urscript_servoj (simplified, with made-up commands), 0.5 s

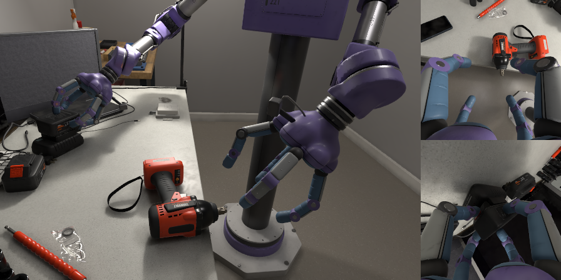R joints -18 51 103 18 -41 66, 591 -575 89, 78 -26 -57, 53 -22 82, 60, tips 0 -45 177, 51 -2 177, -1 35 177, -38 -2 178. L joints 34 -4 73 62 -108 126, 733 81 143, 25 -52 -82, -15 -86 49, 122, tips 0 71 179, 71 0 179, 0 -71 179, -70 0 179. Camera 1173 144 466, -83 -31 -46, -39 92 7
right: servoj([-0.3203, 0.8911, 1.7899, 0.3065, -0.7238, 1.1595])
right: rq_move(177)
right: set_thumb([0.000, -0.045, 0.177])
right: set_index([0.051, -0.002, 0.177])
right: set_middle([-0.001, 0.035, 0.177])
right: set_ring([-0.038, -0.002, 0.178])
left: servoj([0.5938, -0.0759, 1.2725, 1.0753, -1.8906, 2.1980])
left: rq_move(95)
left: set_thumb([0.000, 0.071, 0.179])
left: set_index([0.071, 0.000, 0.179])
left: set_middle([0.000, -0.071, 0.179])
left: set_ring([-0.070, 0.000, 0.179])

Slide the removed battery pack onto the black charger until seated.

right: servoj([-0.3594, 0.9236, 1.8135, 0.2641, -0.7103, 1.2319])
right: rq_move(196)
right: set_thumb([-0.002, -0.016, 0.164])
right: set_index([0.016, -0.005, 0.160])
right: set_middle([0.000, 0.016, 0.169])
right: set_ring([0.007, -0.013, 0.146])
left: servoj([0.5927, -0.0751, 1.2746, 1.0769, -1.8915, 2.1987])
left: set_ring([-0.070, 0.001, 0.179])
